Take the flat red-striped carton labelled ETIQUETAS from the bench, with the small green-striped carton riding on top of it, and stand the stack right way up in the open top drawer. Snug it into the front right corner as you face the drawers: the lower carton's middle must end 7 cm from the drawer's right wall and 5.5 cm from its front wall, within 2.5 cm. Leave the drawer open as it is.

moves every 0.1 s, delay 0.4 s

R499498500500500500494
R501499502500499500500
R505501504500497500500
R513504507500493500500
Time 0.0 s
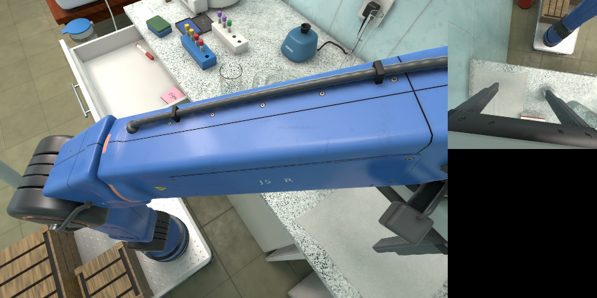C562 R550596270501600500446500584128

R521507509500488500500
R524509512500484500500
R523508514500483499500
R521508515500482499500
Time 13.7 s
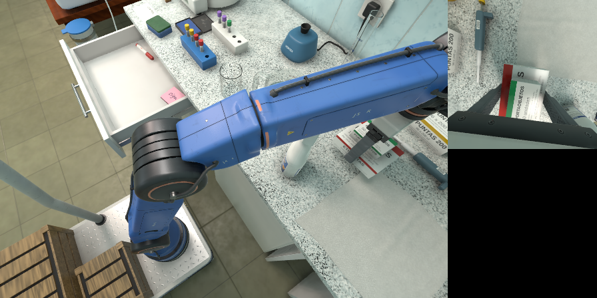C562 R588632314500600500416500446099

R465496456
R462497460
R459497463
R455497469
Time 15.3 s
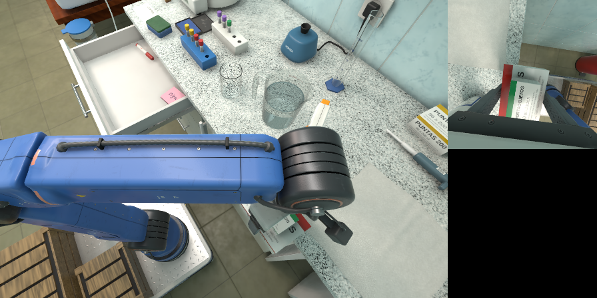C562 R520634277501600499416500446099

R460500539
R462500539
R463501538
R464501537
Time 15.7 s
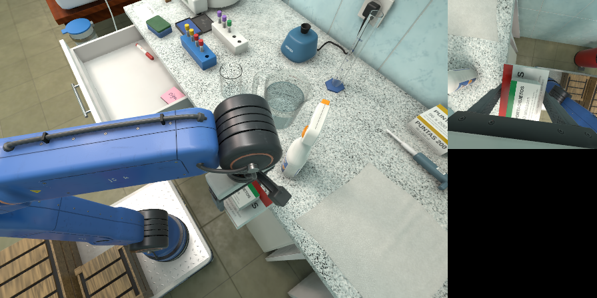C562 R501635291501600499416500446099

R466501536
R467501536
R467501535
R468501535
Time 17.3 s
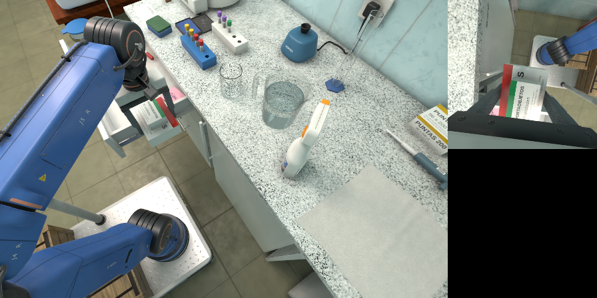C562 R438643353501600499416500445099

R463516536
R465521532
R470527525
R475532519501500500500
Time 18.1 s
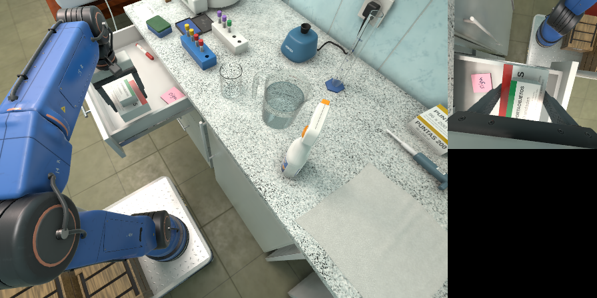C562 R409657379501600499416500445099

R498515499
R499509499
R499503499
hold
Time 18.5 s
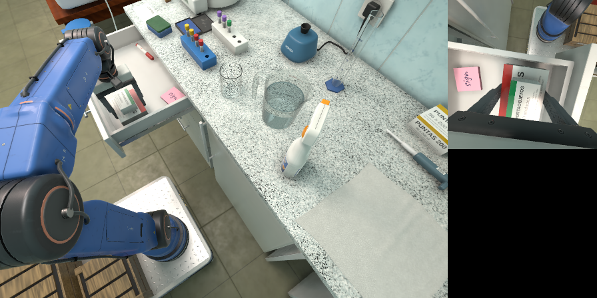C562 R405671381501600500416500445099

hold
hold
hold
R500498499
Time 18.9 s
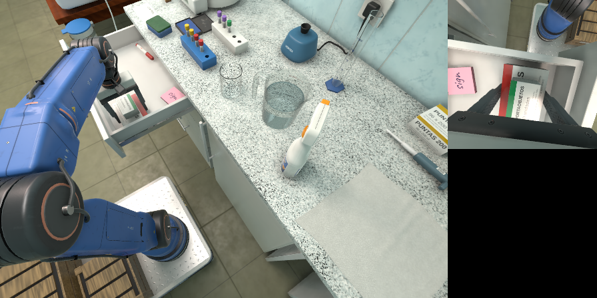C562 R404675381500600500416500445099

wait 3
R498498499
R497499497
R497499496
R497499495500501500500
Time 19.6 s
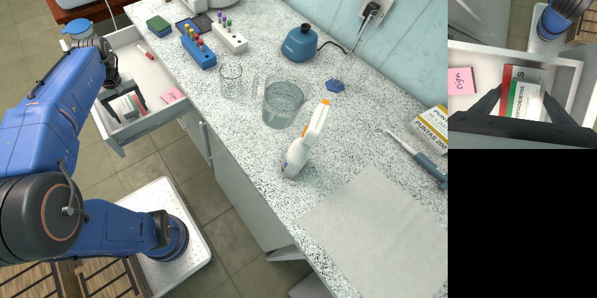C562 R405675380500600500416500445099

R497499495
R497499496
R497499496
R497499496
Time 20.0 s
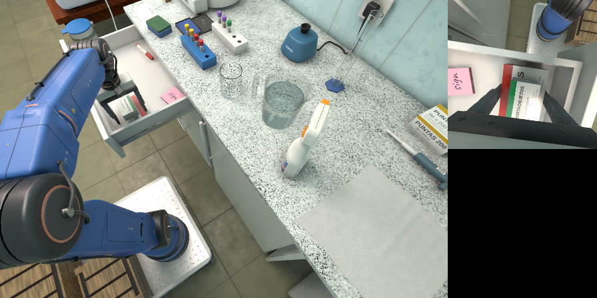C562 R404676379500600500416500446099

R498500497
R499501498
R499502499
R499502500
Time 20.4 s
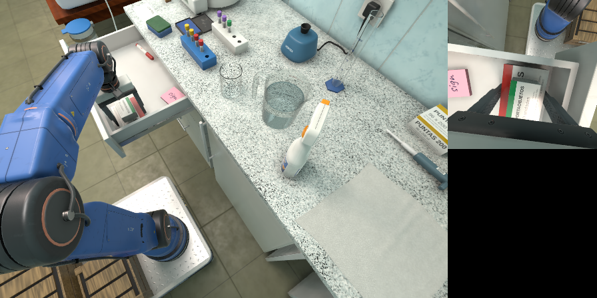C562 R403677377500600500416500446099

R499497500
hold
hold
hold
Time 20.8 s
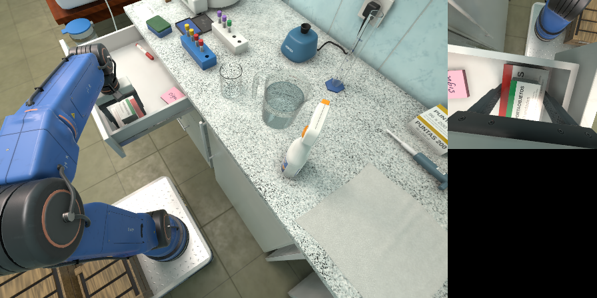C562 R403678377500600500416500446099

hold
hold
R500499500500500500507
hold
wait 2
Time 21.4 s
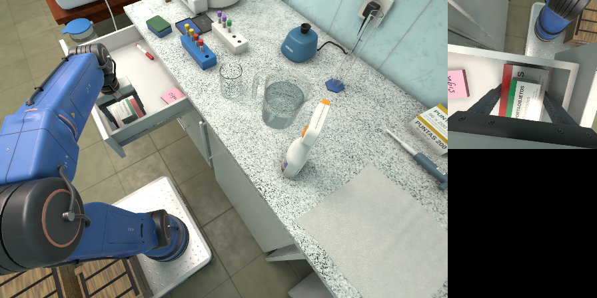C562 R403678377500600500416500446099

R499497499
R499493499
R499487500
R499476500
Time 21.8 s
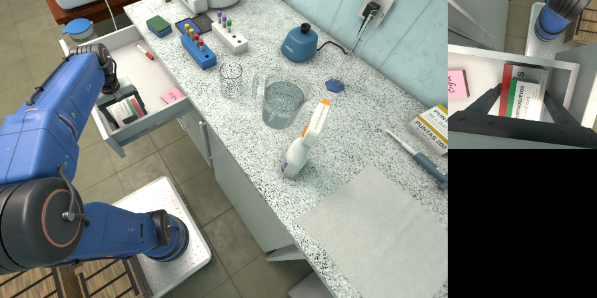C562 R403678377500600500416500446106

R500466500
R500455500
R499448500
R499446499
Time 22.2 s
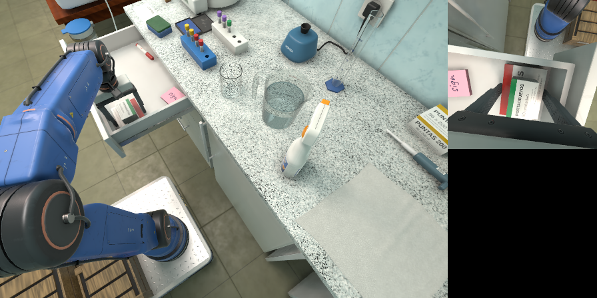C562 R403673377500600500416500446106

R499447499500501500522
R499456500
R499467500
R499482500
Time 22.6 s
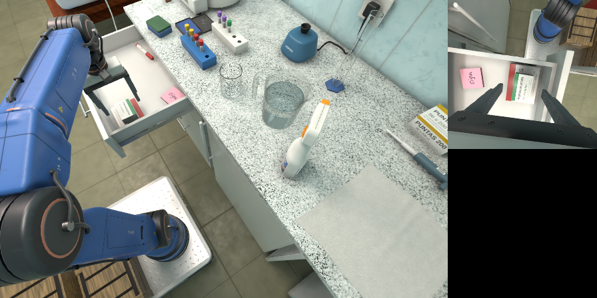C562 R403652377500600500416500446106

hold
hold
hold
hold
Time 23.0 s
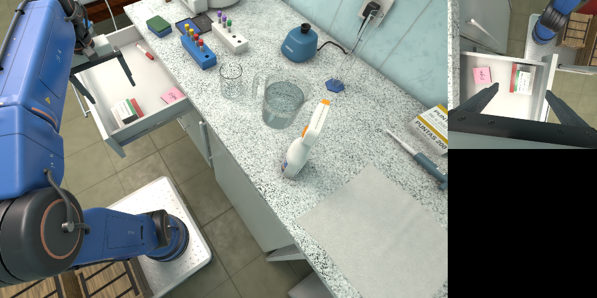C562 R403638377500600500415500447128

hold
hold
hold
hold
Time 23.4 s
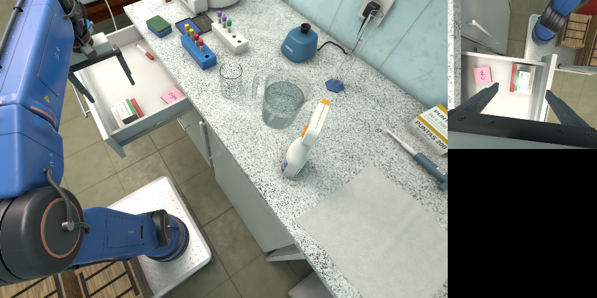C562 R403638377500600500415500447128

hold
hold
hold
hold
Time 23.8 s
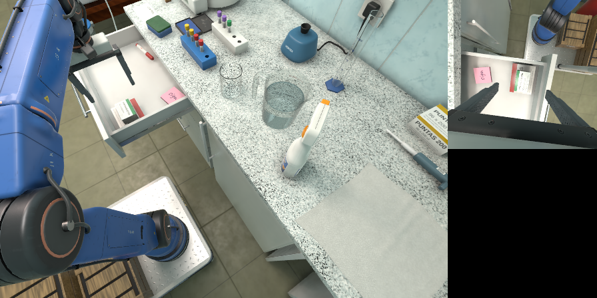C562 R403638377500600500415500447128

done
